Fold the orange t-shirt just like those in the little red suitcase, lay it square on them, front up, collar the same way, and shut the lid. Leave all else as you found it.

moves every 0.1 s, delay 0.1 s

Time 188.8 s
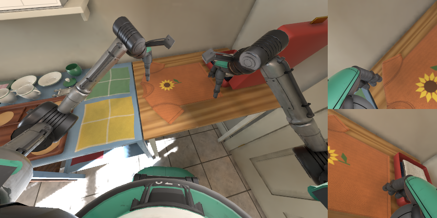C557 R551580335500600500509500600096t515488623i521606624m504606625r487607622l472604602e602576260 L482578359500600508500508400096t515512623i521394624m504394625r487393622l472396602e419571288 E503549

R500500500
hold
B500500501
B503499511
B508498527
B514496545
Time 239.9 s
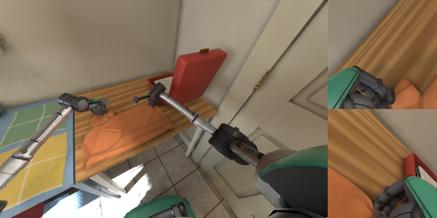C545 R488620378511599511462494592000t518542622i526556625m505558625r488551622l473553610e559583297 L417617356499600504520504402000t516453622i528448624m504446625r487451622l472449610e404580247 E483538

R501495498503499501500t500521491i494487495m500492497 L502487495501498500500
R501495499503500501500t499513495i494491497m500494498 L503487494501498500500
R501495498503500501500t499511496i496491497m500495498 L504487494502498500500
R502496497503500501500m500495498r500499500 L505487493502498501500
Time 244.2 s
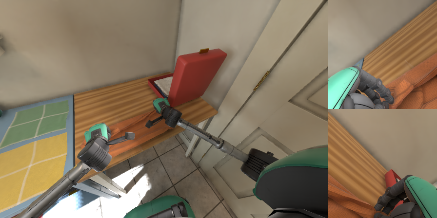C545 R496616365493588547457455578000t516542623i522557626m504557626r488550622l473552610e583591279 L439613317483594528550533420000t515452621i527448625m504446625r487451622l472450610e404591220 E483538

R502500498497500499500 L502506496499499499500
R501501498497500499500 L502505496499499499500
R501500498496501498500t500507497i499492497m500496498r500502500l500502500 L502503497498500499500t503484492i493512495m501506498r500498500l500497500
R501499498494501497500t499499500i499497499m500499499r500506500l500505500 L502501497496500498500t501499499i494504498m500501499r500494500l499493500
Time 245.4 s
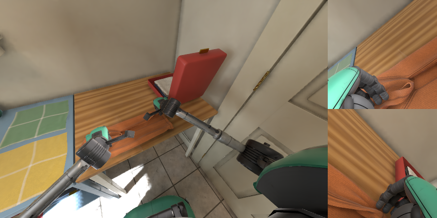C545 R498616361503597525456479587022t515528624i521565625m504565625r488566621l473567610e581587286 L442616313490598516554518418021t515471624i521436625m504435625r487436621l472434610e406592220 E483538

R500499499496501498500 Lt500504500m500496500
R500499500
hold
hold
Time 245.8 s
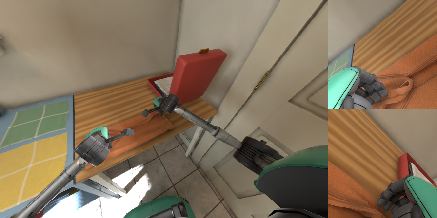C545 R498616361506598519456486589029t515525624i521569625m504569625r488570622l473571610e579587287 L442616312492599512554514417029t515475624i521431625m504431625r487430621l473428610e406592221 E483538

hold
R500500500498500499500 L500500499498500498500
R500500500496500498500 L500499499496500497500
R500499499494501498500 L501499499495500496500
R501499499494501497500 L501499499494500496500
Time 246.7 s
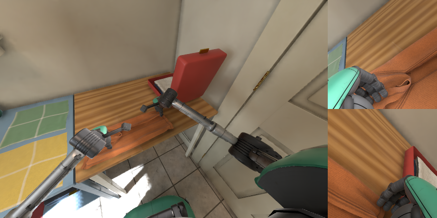C545 R499616360512599507457499590030t515525624i521569625m504569625r488570622l473571610e575585291 L443615311500600501555501416029t515475624i521431625m504431625r487430621l473428610e407593223 E483538

R504500493496500498500 L504499491496500497500
R506499491497500499500 L506500488496500497500
R507500489497500499500 L506500488497500498500
R507500489497500499500 L507499489497500498500e499500499
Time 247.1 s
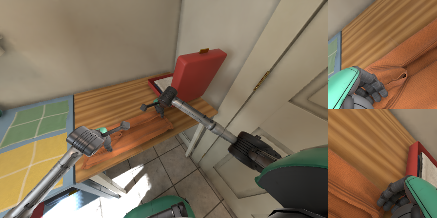C545 R501616357515599501458506591030t515525624i521569625m504569625r488570622l473571610e575585291 L445615307504600494554493416029t515475624i521431625m504431625r487430621l473428610e408593223 E483538

R504498490 L506498492499501500500
R502495492500499501500 L505495496501503501500
R501490493501498503500 L505491499502504501500
R502487493501497504500t500502500i500498500m500498500r500498500l500499500 L504488499502504501500t500498500i500502500m500502500r500502500l500502500
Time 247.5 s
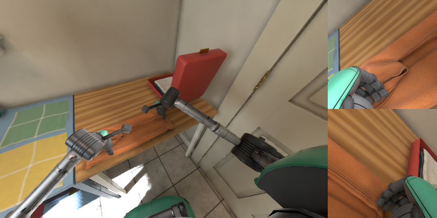C545 R503615352515599499458508590030t515525624i521569625m504569625r488570622l473571610e578585290 L447614304505600493553492416029t515475624i521431625m504431625r487430621l473428610e408593223 E483538

R502486493501496504500t501505499i500499500m500499500r500494500l500495500 L503487500503505502500t500494499m500501500r500506500l500506500
R502487493500494503500t500502500i500499500m500499500r500498500l500499500 L502488501503507502500t500499500m500502500r500502500l500502500
R502488493500494503500 L501489502503508501500
R502489492500494503500 L501489503502508500500r500498500
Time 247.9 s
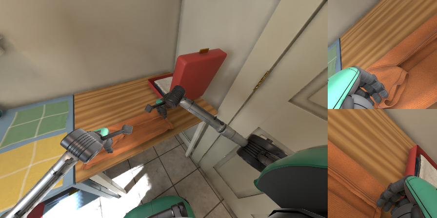C545 R503610350510600501452504588025t515528624i521568625m504568625r488566622l473568610e582584288 L448610304502600496546496411024t515472624i521432625m504432625r487434621l473432610e406592224 E483538

R503490492501494503500t500499500e514494497 L500490504502508500500t500501500
R503490492501494504500 L500490505502508501500
R503491492500494504500 L500490506502508501500
R502492492500494503500 L500490507503507501500
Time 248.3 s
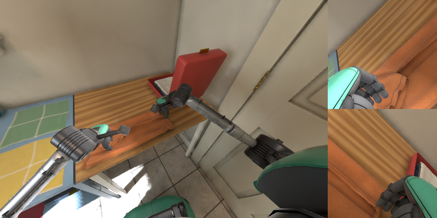C545 R504606346505600503444501583027t515526624i521568625m504568625r488567622l473570610e587582287 L449605306501600499536499407026t515474624i521433625m504433625r487432622l473431610e404590224 E483538

R502492493500495503500 L499491507502507500500
R502492493500495503500 L499492508502507500500
R503493494501495503500 L498492508502506501500
R503494494501495502500 L498492507502505501500
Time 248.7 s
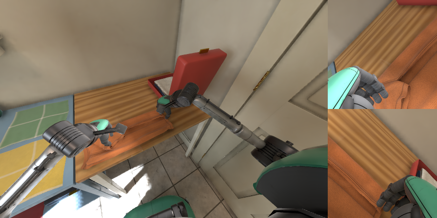C545 R505602343500600503438498578027t515526624i521568625m504568625r488568622l473570610e591581285 L448602309500600502526502403026t515474624i521433625m504433625r487432622l473431610e402588225 E483538

R502494494500496502500 L498493507502505500500
R502494495500497502500 L498494507502505500500
R501497496
hold
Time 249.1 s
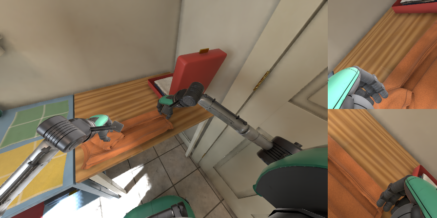C545 R505600341497600504433495574027t515526624i521568625m504568625r488568622l473570610e595580283 L448599312500600505518505402026t515474624i521433625m504433625r487432622l473431610e401587226 E483538

hold
hold
R501500500500497500500t500499500r500501500l500501500 L503500505500503500500t500501500i500499500m500499500r500499500l500498500
R501500499501495499500 L505499509500506500500
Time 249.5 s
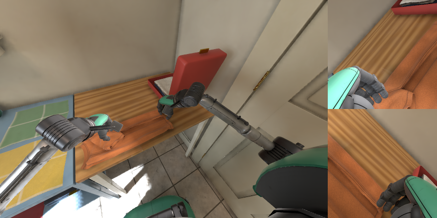C545 R506600340497600504433495574027t515526624i521568625m504568625r488568622l473570610e595579283 L447599313499600505517505402026t515474624i521433625m504433625r487432622l473431610e401587226 E483538

R501500498502494499500r500501500 L507499512500509500500
R501499498502493499500 L508500512500509500500
R502499498502492499500 L509500513500510500500
R502500498502492499500 L509500514500510500500
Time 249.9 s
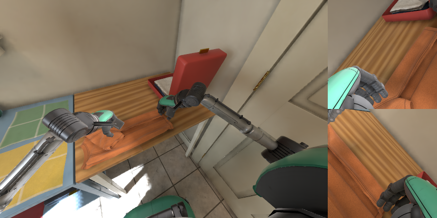C545 R506600340498600506426494567028t515525624i521568625m504568625r488569622l473571610e597578283 L451599318500600505505505400028t515475624i521432625m504432625r487431622l473429610e402586230 E483538

R501501498502491499500 L510500515500511500500
R501501499502491498500 L511500515500511500500
R501500499502491498500 L512500516500512500500
R502500498502490499500 L512500517500513500500
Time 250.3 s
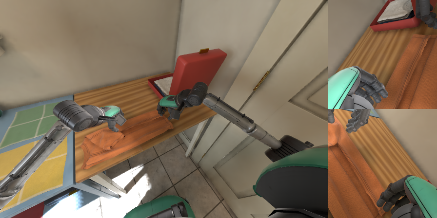C545 R507600339499600509418494557028t515525624i521568625m504568625r488569622l473571610e599576283 L455599324500600504489504401028t515475624i521432625m504432625r487431622l473429610e403586235 E483538

R502501498502490499500 L513500517500513500500
R502501498502490498500 L514500517500513500500
R502501499503489498500 L515500518500513500500
R502502499503489499500 L515500519501514499500
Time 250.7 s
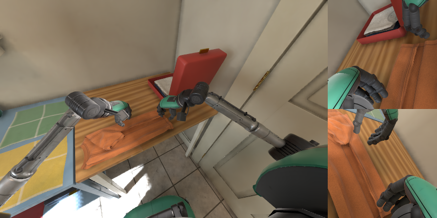C545 R507601339500599512410495544028t515525624i521568625m504568625r488569622l473571610e600575283 L460599331500600503470503405028t515475624i521432625m504432625r487431622l473429610e406584242 E483538

R502502499502489499500 L516500518501514499500
R502502499502489498500 L517501518500514500500
R502502500503489498500 L517501518500514500500
R502502500503488498500 L518501518500514500500
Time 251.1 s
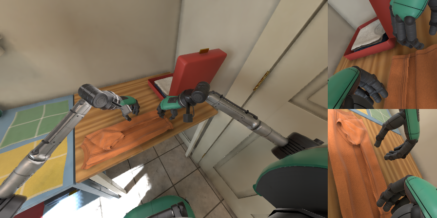C545 R508601339500599516404495529028t515525624i521568625m504568625r488569622l473571610e602573283 L467599339501600503451503413028t515475624i521432625m504432625r487431622l473429610e410582250 E483538

R501502500502488499500 L518501518500513500500
R501503500502488499500 L518501518500512500500
R502504500502487499500 L518503517500511500500
R503505500502487500500 L519505517501511500500
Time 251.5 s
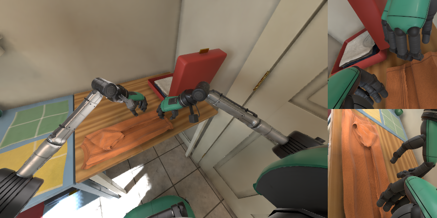C545 R509603339499598520401497511028t515525624i521568625m504568625r488569622l473571610e602572284 L475600347502600502436502423028t515475624i521432625m504432625r487431622l473429610e416579259 E483538

R502506501501487500500 L519508516501510500500
R502507502501488500500 L519509515500509500500
R502508502501488500500 L519510515500508500500
R502509501501488500500 L518510514500508501500
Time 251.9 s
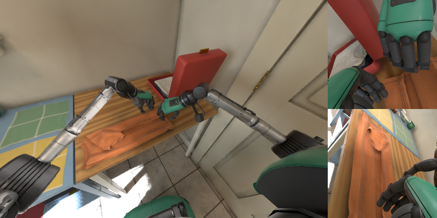C545 R510606339495598521400497493028t515525624i521568625m504568625r488569622l473571610e601572284 L483604353502600501425502433028t515475624i521432625m504432625r487431622l473429610e424576266 E483538

R501508501501489500500 L517510513500508501500
R501508502501489500500 L517510513500508500500
R502508502501490500500 L517511512501507500500
R502508502501491500500 L516511511501507500500e516487512
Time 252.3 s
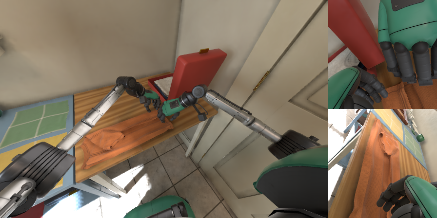C545 R510609340492597521403497476028t515525624i521568625m504568625r488569622l473571610e600573285 L490608359501600500418501443028t515475624i521432625m504432625r487431622l473429610e433572271 E483538

R501507502501492500500 L515509510500506500500e514483512
R501506501501493500500 L512507509500505500500e513483511
R500504501500495500500 L508504505
R500501500
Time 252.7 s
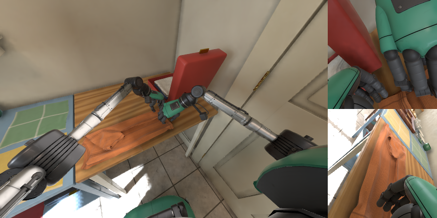C545 R511612341489597522406497466028t515525624i521568625m504568625r488569622l473571610e598574286 L496612363501600500414500450028t515475624i521432625m504432625r487431622l473429610e440566276 E483538

hold
L499500500500500500500
hold
hold
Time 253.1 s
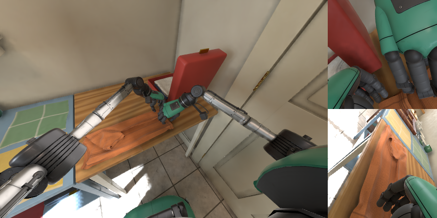C545 R510612341489597521406497465028t515525624i521568625m504568625r488569622l473571610e598574286 L496612363501600500413501450028t515475624i521432625m504432625r487431622l473429610e441565277 E483538

R500503500t500498500i500502500m500502500r500502500l500502500 L499503500t500502500i500498500m500498500r500498500l500498500
R499506499 L499505500e498499500
R498508498i500502500 L499507499m500498500e496499500
R498508499501501500500 L499507500e496499500
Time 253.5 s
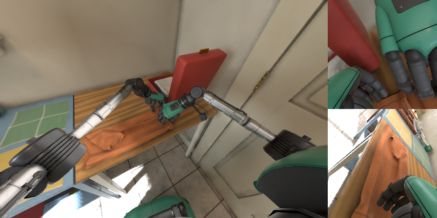C545 R510614341489597521406497465031t514524624i521569625m504570625r487570622l473572610e598574286 L496614363501600500413501450031t515476624i521430625m504430625r487430622l473427610e440565277 E483538

R498508499m500501500 L499508500e499499500
R498507499 L499507500501500500500e499499500
Le498499499
hold
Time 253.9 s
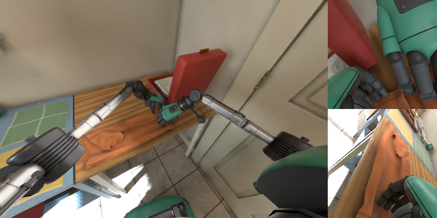C545 R510617341489597522406498466032t514524624i521570625m504571625r487571622l473573610e597575285 L495617363500600501413501450031t515476624i521430625m504430625r487429622l473427610e439565277 E483538

hold
R500500500 L500500500
R500501500 L500501500
R500503500 L500503500
R499503500 L500504500
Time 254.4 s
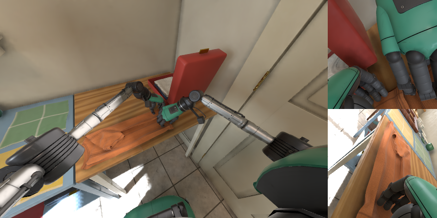C545 R509618341489597522406498466032t514524624i521570625m504571625r487571622l473573610e597576285 L495618363501600501413501450031t515476624i521430625m504430625r487429622l473427610e439565277 E483538

R499503501 L500504500
R499503501 L500503499
R500504501 L500503499
R500504500 L500504500
